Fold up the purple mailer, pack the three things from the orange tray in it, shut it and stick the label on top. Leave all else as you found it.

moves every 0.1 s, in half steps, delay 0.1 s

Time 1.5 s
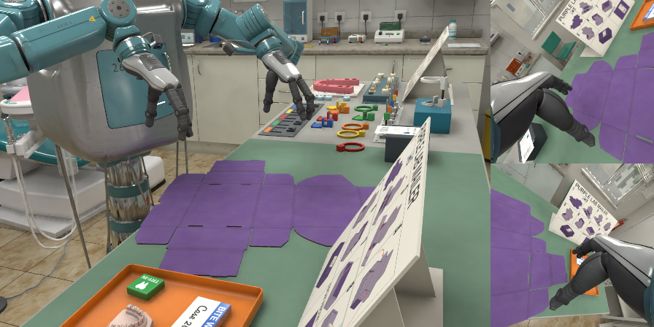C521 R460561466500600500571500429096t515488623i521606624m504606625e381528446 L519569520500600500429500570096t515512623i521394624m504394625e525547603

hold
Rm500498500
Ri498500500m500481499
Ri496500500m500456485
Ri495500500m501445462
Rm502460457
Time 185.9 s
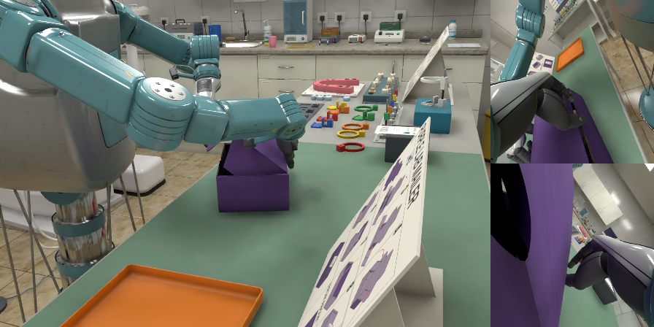C521 R523598518518593533503466594009t519530624i515565626m506544574e465546432 L471581517505600496494504600025t515481625i515426626m507456575e458550611

Rt498499500 L486470500472480505500i500491499m499501499
Rt498499500 L494478499470480506500i500497500
Rt498499500 L502482499470480506500i500503501
Rt498499500 L506482501469478505500i500504501
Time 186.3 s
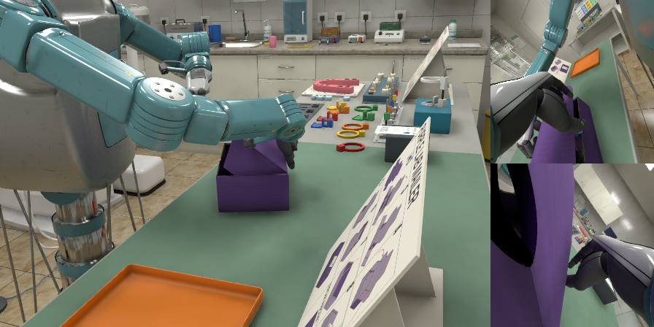C521 R522598518518593533504466594010t517529624i515565626m506544574e465546432 L469575516502597476479524595036t515487625i515415625m506457574e451553618

L510480500470480502500i500504500
Rt499500500 L513480498470480502500
L517478496468480500500
L518478494468480500500
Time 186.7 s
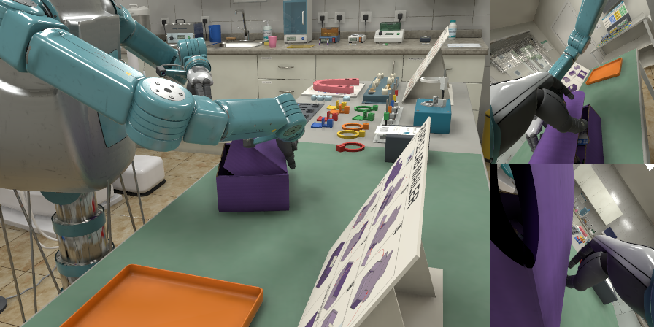C521 R522598518518593533504466594010t515529624i515565626m506544574e465546432 L471570515505589455464543583034t515487625i515419625m506457574e442556623

L519478496468482500500
L521476495468482500500
L522476497468480500500
L519478496470482499500
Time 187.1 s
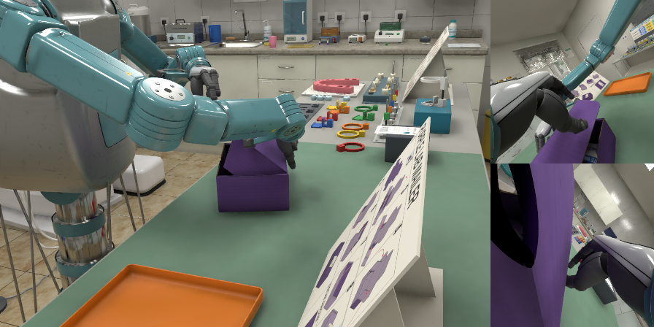C521 R523598518518593533504466594010t515529624i515565626m506544574e465546432 L476564513513577437454561565034t515487625i515419625m506457574e433561624

L512488496483488500500
hold
hold
L500500500499500498500
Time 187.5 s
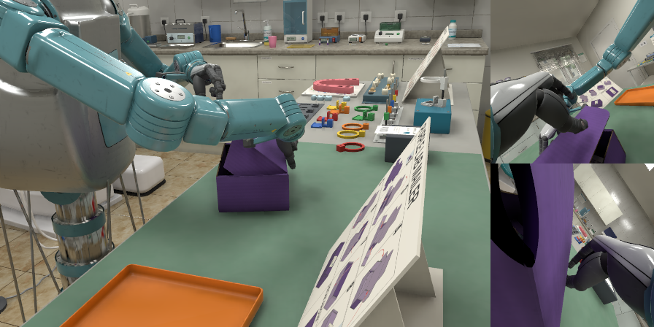C521 R523598518518593533504466594010t515529624i515565626m506544574e465546432 L478562513517570430449567554034t515487625i515419625m506457574e428566622

hold
hold
R494500502 L500522503
R489500505 L499544506
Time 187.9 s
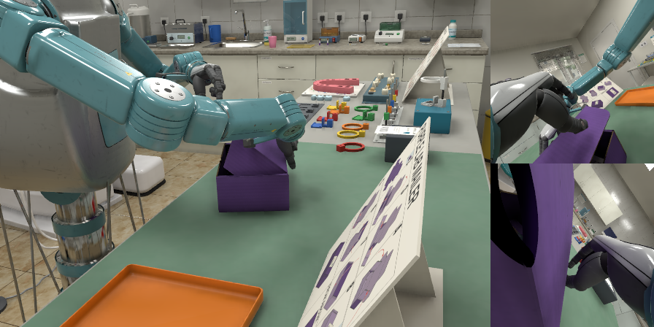C521 R522598518518593533504466594010t515529624i515565626m506544574e465546432 L478562513518569430450568554034t515487625i515419625m506457574e428566622

R489500505 L506556505
L517556503
L524542503496498501500
L527522503493496497500
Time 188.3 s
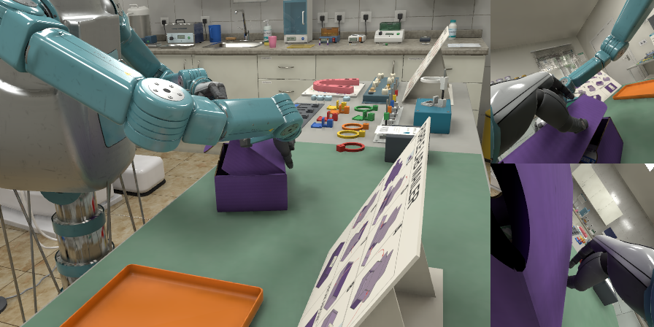C521 R521598518518593533504466594010t514529624i515565626m506544574e464546431 L480573514518569430450568554034t516487625i515419625m506457574e426566623

L527506500499500498500
Rt502501500 L529498496506504501500t498500500
L528500498t497499500
L520510501504500502500
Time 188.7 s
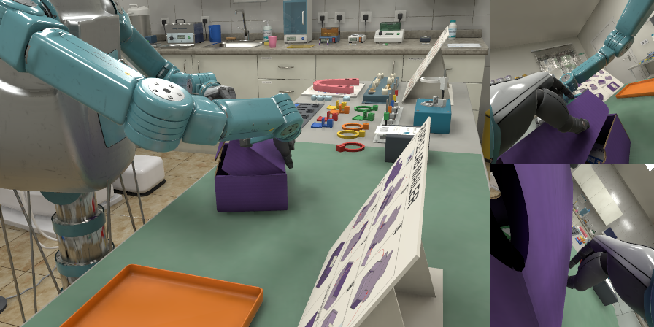C521 R521598518518593533504466594010t514529624i515565626m506544574e464546431 L486575513517569429450568554036t517489625i515419625m506457574e431563623

Rt502501500 L508524497512502506500t496498499
Rt503501500 L501538494518504512500t496498499m500500501
L501540494514502510500m500499503
Rt505501500 L495530496t496497500
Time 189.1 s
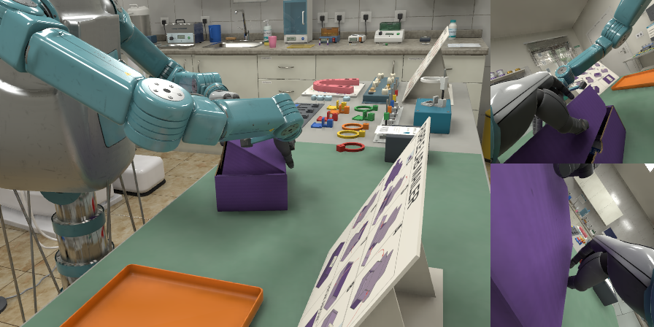C521 R521598518518593533503466594010t513529624i515565626m506544574e464546431 L487580513512575435447560560036t516488624i515419625m506457574e434562622

L490524497504502502500
L490520497504502502500
L490516497506502501500t497498500
R498496501t504501500 L489512498507504503500m500501500
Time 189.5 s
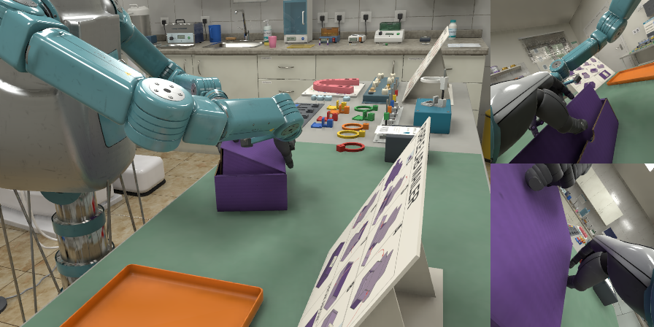C521 R521598518518593533503466594010t515529624i515565626m506544574e465546431 L485585513510578438447557562035t515488624i515419625m506456575e434563621

R503464500 L482490506
R503428500 L479468515
R484414499t501501500 L477464526t499498500
R460422499t498500500e502448454 L481470538t502500500
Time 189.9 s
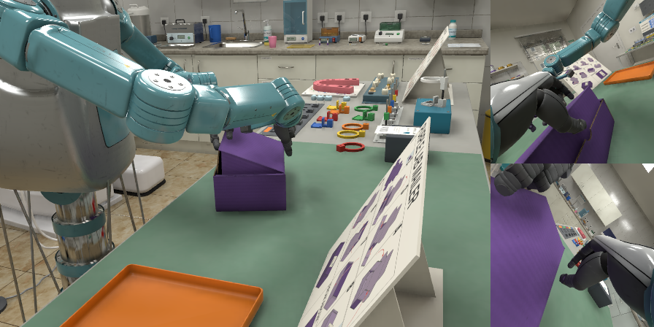C521 R521587519518593533504466594009t518530624i515565626m506544574e466543429 L482582515509579440447555564033t512486624i515419625m506457575e433562623

R436442499t497499500e494452450 L484478546t503501500
R420462501 L486480549
R411480502 L486482549t501501500
R415490501 L488484545
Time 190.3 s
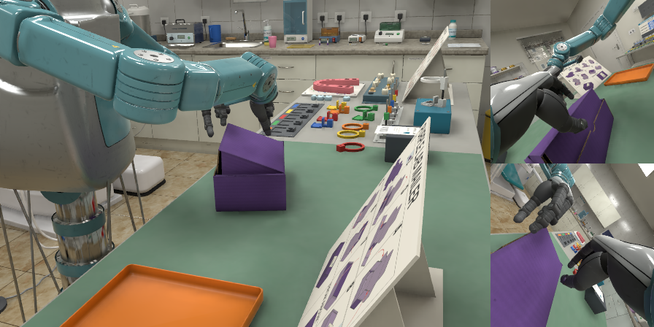C521 R506577518518593533504466594010t516529624i515565626m506544574e465533419 L478577525509579440447555564034t515487624i515419625m506457575e429554633

R446494499 L494492529
R480498499
hold
hold
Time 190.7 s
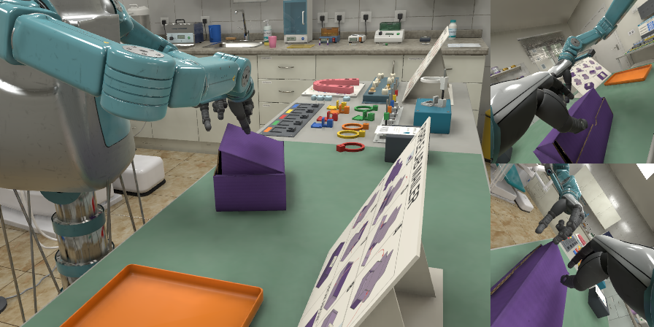C521 R497575518518593533504466594010t515529624i515565626m506544574e462530414 L477575530509579440447555565034t515487624i515419625m506457575e427546638

R482516506500502500500 L504498527508506494500t500497500i500503500
R461532508500506500500 L509496555516512491500t500492500i500508500
R456538507 L515496570519514489500t500496500i500506500e496426532
R461540503 L515496573521516488500t500495499i500505499m500500499e479456522
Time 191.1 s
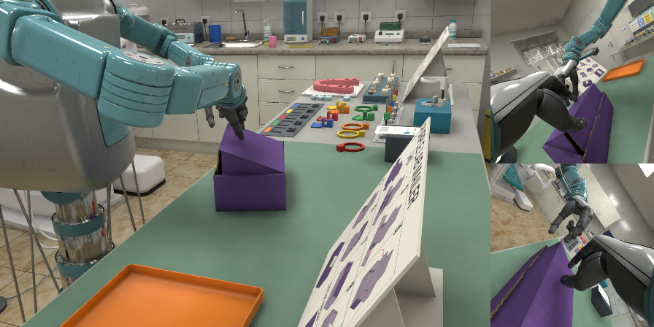C521 R492580519519593532506466594010t515529624i515565626m506544574e461532414 L478575538509583445453552571027t515482624i515424625m506457575e428538642

R470542502t501500500 L512496572520518486500t500498500i500503500m500499500e472468520
R478540501e490524500 L511494571518518487500t500497500i500504500
R486536500e494516502 L513494560515514490500t500497500
R493530500t502499501 L510496545511510492500t500496500i500504500
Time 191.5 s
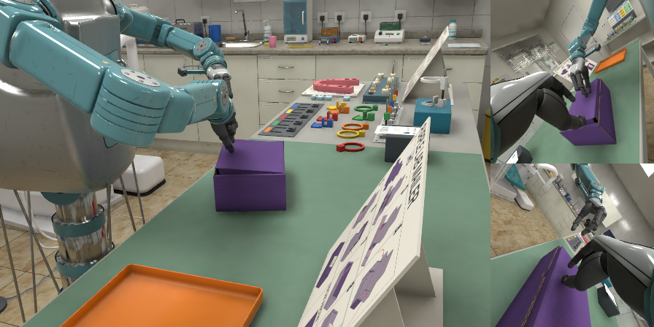C521 R486588520519593532506466594009t514530624i515565626m506544574e459539413 L481574553512589456467545583022t515479624i515428625m506456574e423529646

R497524500 L505500524508506497500t499500500i500501500
R500516500t503498501 L501500509t500494499i500506499m500500499
R500512500 L501500502502502499500t500498500i500501500m500501500
Lt500496499i500504499m500500499
